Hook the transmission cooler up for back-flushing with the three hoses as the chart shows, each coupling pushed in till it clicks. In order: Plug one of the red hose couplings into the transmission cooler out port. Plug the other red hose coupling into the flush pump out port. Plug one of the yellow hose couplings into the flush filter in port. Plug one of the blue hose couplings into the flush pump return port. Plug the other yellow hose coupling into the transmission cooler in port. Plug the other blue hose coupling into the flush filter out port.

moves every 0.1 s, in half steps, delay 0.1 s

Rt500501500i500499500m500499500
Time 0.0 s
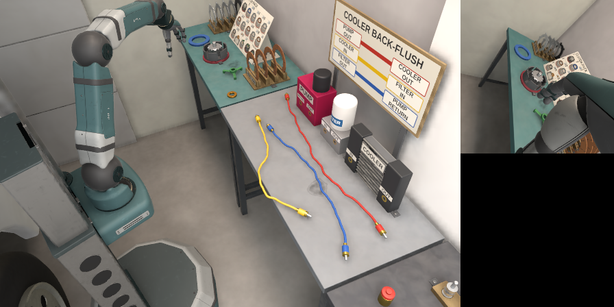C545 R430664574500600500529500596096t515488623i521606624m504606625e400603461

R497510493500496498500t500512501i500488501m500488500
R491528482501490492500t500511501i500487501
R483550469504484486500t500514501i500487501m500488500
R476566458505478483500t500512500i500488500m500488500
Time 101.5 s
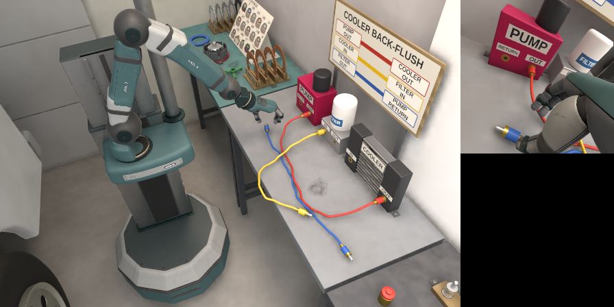C545 R515712508507597522600494496045t515517625i521577626m504577625e423599480

hold
R500500500
R500500500500500498500
hold
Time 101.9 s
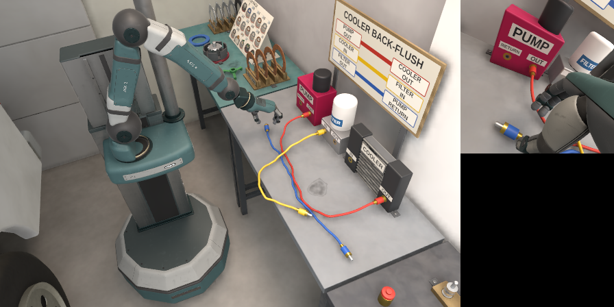C545 R514712507507598520600493498045t515517625i521577626m504577625e423599480

R500498500500500500500
hold
R500500500
R500502500t500505500i500495500m500496500
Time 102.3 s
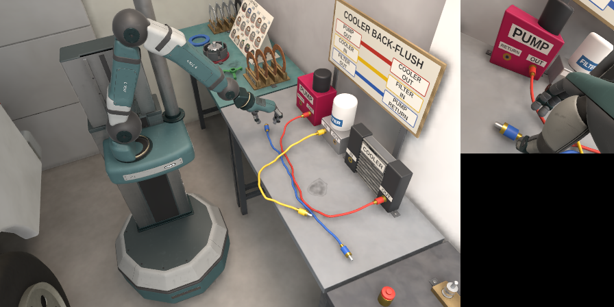C545 R514712507507598520600493498045t515517625i521577626m504577625e423599480

R499520504t500507500i500494500m500495500
R498540509502500500500i500494500m500495500
R499552511t500506500i500493500m500495500
R499550511t500505500i500493500m500495500
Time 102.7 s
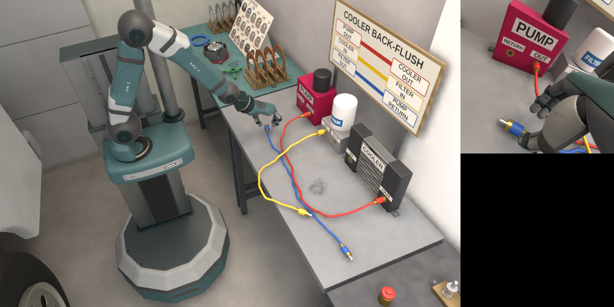C545 R514717509507597521600493498033t515523625i521571626m504572625e426600481

R499538506t500505500i500493500m500495500
R500524502500500500500t500505500i500493500m500495500
R500512500t500505500i500493500m500495500
Rt500505500i500493500m500495500
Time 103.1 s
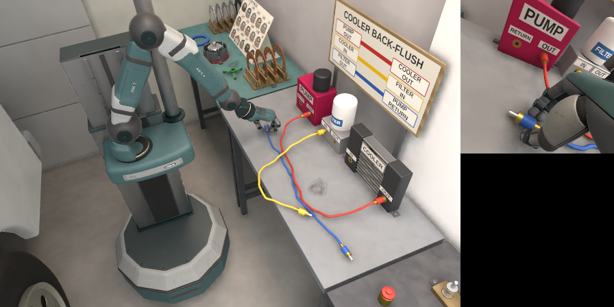C545 R514724510507597522600493498019t515530625i521562626m504565625e433604483

Rt500506500i500493500m500495500
Rt500501499i500498499m500495500
Rm500495500
Rm500495500
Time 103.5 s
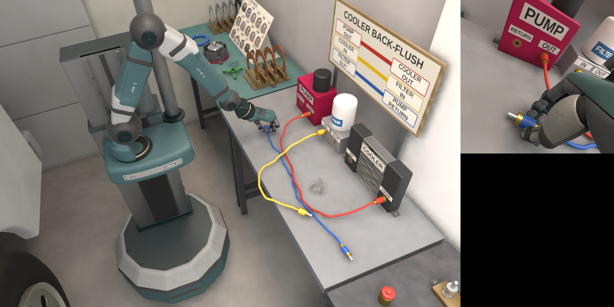C545 R514724510507597522600493498015t515530625i521560626m504559626e433603483

Rm500495500
Rt500503499i500498499m500499499
Rt501510498i500494498m500498498
Rt502517495i499490496m500496497
